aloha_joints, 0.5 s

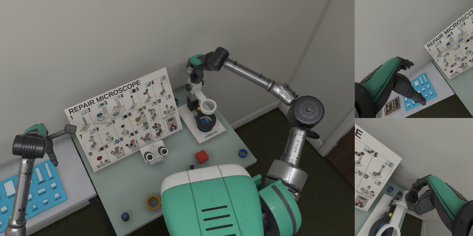R joints 137 54 -118 86 90 -61 34, 645 -298 236, 0 0 -100, 100 -2 0, 31, tips 15 25 124, 24 70 125, 7 71 125, -10 40 63, -21 40 56. L joints 103 61 -51 101 75 -99 33, 541 296 341, 0 0 -100, -100 0 0, 96, tips 15 12 123, 21 -106 124, 4 -106 125, -13 -107 122, -28 -104 102. Torso joints 178. Base. Camera -44 184 1229, 47 -27 -84, -48 -88 2
[1.795, 1.066, -0.898, 1.767, 1.304, -1.724, 0.580, 1.00, 0.015, 0.012, 0.123, 0.021, -0.106, 0.124, 0.004, -0.106, 0.125, -0.013, -0.107, 0.122, -0.028, -0.104, 0.102, 2.390, 0.934, -2.062, 1.501, 1.577, -1.056, 0.594, 0.32, 0.015, 0.025, 0.124, 0.024, 0.070, 0.125, 0.007, 0.071, 0.125, -0.010, 0.040, 0.063, -0.021, 0.040, 0.056, 0.178, 0.000, 0.000, 0.000]

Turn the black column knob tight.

[1.794, 1.066, -0.899, 1.769, 1.304, -1.723, 0.582, 1.00, 0.015, 0.012, 0.123, 0.021, -0.106, 0.124, 0.004, -0.106, 0.125, -0.013, -0.107, 0.122, -0.028, -0.104, 0.102, 2.379, 0.611, -2.146, 1.328, 1.442, -1.544, 1.642, 0.17, 0.017, 0.032, 0.122, 0.023, 0.066, 0.124, 0.007, 0.065, 0.123, -0.010, 0.041, 0.058, -0.021, 0.040, 0.053, 0.178, 0.000, 0.000, 0.000]
